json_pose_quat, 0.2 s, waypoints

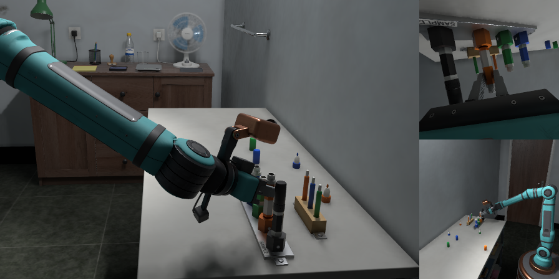R 747 -180 104, 86 29 -41, -32 95 0, 21. Camera 379 -904 478, 30 90 -32, 95 -30 3
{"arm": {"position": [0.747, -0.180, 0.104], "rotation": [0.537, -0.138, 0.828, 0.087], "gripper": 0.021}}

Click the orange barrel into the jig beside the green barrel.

{"arm": {"position": [0.747, -0.180, 0.090], "rotation": [0.536, -0.137, 0.828, 0.086], "gripper": 0.000}}
